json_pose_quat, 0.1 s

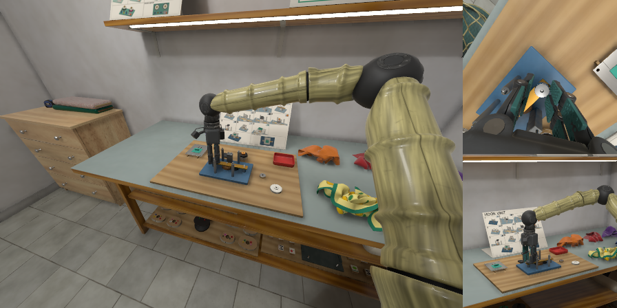R 726 -3 79, -2 1 -100, 100 4 -2, 33. Base. Head -7 32. Camera 139 -11 466, 84 -10 -54, -12 -99 0
{"arm": {"position": [0.726, -0.003, 0.079], "rotation": [0.012, -0.693, -0.721, 0.002], "gripper": 0.033}, "base": [0.000, 0.000, 0.000], "head": [-0.123, 0.566]}

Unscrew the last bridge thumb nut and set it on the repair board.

{"arm": {"position": [0.725, -0.004, 0.079], "rotation": [0.011, -0.844, -0.537, 0.004]}}
